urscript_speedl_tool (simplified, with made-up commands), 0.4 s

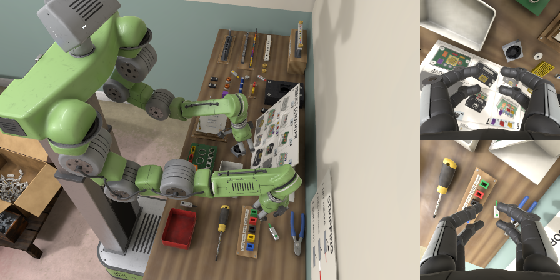R 206 1014 503, -2 99 11, 94 -2 35, 24, tips 18 -20 146, 18 20 147, -18 20 147, -18 -20 147. L 147 1026 802, 23 97 4, -23 1 97, 31, tips 18 24 131, 18 -24 131, -18 -24 131, -18 24 130. Base. Camera 1990, 0 78 63, 100 0 0

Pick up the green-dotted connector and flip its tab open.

right: speedl(in_tool([0.000, 0.000, 0.000, 0.00, 0.00, 0.00]), a=5)
right: rq_move(207)
right: set_thumb([0.000, 0.000, 0.000])
right: set_index([0.000, 0.000, 0.000])
right: set_middle([0.000, 0.000, 0.000])
right: set_ring([0.000, 0.000, 0.000])
left: speedl(in_tool([0.000, 0.000, 0.000, 0.00, 0.00, 0.00]), a=5)
left: rq_move(191)
left: set_thumb([0.000, 0.000, 0.000])
left: set_index([0.000, 0.000, 0.000])
left: set_middle([0.000, 0.000, 0.000])
left: set_ring([0.000, 0.000, 0.000])
set_base([0.070, -0.100, 0.039])
